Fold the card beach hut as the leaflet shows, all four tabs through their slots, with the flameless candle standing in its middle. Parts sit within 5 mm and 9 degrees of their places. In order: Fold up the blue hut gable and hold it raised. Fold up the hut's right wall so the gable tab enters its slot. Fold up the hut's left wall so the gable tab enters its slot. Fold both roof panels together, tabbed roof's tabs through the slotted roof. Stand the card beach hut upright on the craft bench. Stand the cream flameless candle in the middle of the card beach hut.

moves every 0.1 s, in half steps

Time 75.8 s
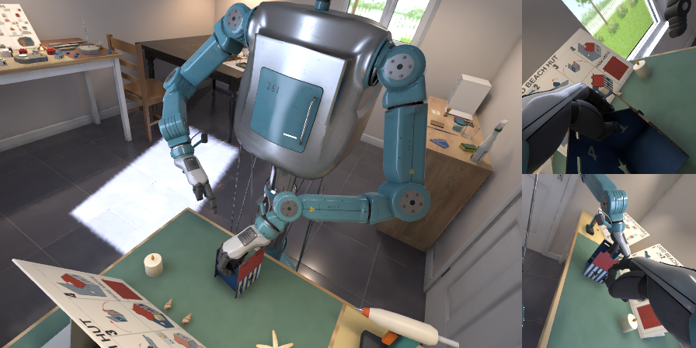C536 R475637394514598490551484415000t533578594i529610621m505540564e441587488 L500651350486599491581517556004t516464624i523443625m507446624e599595369

Lt499507500i500493500
L500496500t499503500m499493501
R503502495 L500478500i501498500
R508506491 L500452500
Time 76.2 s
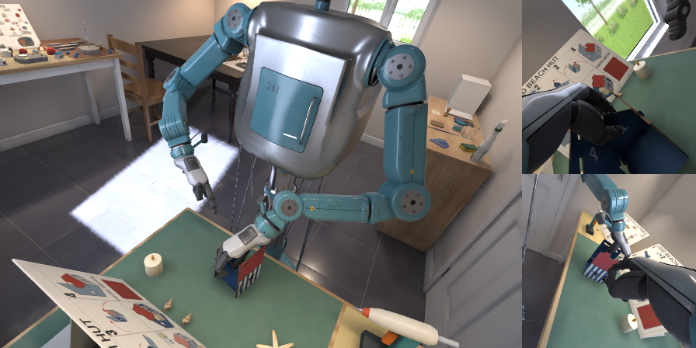C536 R475637394514598490551484415000t533578594i529610621m505540564e441587488 L500649350486599491581517556020t515470624i523436625m507436625e600595369

R511508486500502500500 L502430501502500501500e508480472
R515508483 L505420499504500500500
R517508480 L521426492512504503500
R518510478 L538440483523508504500
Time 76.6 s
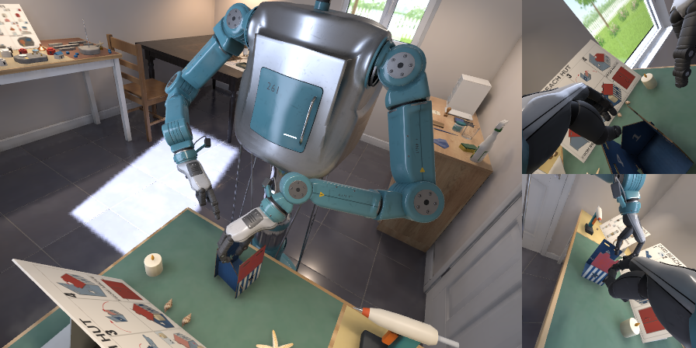C536 R478639391514598490550484415000t533578594i529610621m505540564e443590484 L502634350485599495581515556020t515470624i524436625m506435625e603589362

R519512476 L553462478529510506500
R520512475502500501500 L559480475533512508500
R520510475 L559496475534510509500
R519510476500502500500 L557508476533508508500
